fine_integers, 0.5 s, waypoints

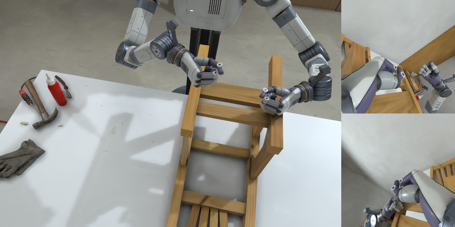R 560 111 1279, -11 99 -1, 99 11 -2, 0, tips 34 65 102, 21 42 64, 5 40 64, -10 37 58, -22 37 54. L 547 224 1189, -12 -99 -2, -99 12 2, 0, tips 34 -65 102, 20 -42 64, 5 -40 64, -10 -38 58, -22 -38 54. Base. Camera 1133 70 1887, -54 -12 -83, -22 98 0
56020,11113,127886,-11448,-12585,-11053,0,3435,6516,10180,2064,4219,6389,517,3994,6377,-951,3729,5836,-2197,3740,5438,54691,22413,118880,11425,-12637,11014,0,3429,-6466,10214,2050,-4181,6374,535,-4025,6418,-994,-3778,5836,-2196,-3816,5438,0,0,0

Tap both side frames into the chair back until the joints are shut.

54920,11226,118690,-11389,-12632,-11147,0,3470,6579,10174,2069,4217,6393,516,3994,6370,-955,3733,5823,-2188,3741,5438,54678,22452,118782,11407,-12646,11022,0,3403,-6497,10189,2047,-4170,6408,533,-3998,6495,-998,-3818,5852,-2105,-3749,5442,3,0,-1
